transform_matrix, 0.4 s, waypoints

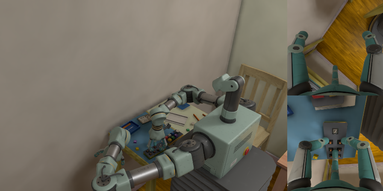R 390 42 35, 0 -1 -100, -81 59 0, 37, tips 0 -27 146, 23 13 146, -23 13 146. L 418 368 105, 30 12 -95, -32 -92 -21, 142, tips 0 82 147, 71 -41 147, -71 -41 147. Base. Camera -406 955 1211, 58 -59 -56, -70 -72 2
right matrix: -0.588 -0.809 0.000 0.390 -0.809 0.588 -0.005 0.042 0.004 -0.003 -1.000 0.035; gripper: 0.037; thumb: 0.000 -0.027 0.146; index: 0.023 0.013 0.146; middle: -0.023 0.013 0.146
left matrix: 0.901 -0.319 0.295 0.418 -0.365 -0.923 0.118 0.368 0.235 -0.214 -0.948 0.105; gripper: 0.142; thumb: 0.000 0.082 0.147; index: 0.071 -0.041 0.147; middle: -0.071 -0.041 0.147
base: 0.000 0.000 0.000

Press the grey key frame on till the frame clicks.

right matrix: -0.589 -0.808 0.000 0.390 -0.808 0.589 -0.006 0.042 0.005 -0.003 -1.000 0.019; gripper: 0.043; thumb: 0.000 -0.029 0.146; index: 0.026 0.015 0.148; middle: -0.026 0.015 0.147
left matrix: 0.901 -0.321 0.292 0.419 -0.366 -0.923 0.115 0.368 0.233 -0.211 -0.949 0.105
